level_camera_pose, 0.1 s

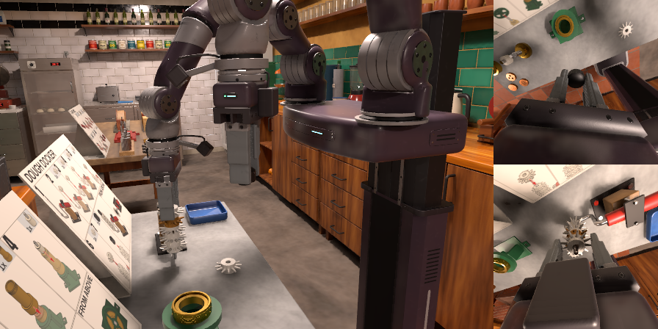R -173 283 719, 1 100 0, -4 0 100, 55. L -7 137 486, 0 100 0, 30 0 95, 31. Base. Camera 420, -1 26 97, 100 3 0
R457571430501600500496500600055 L498534371500600500530500595031 B500500500

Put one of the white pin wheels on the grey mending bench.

R457568430501600500496500600049 L498534372500600500530500595018
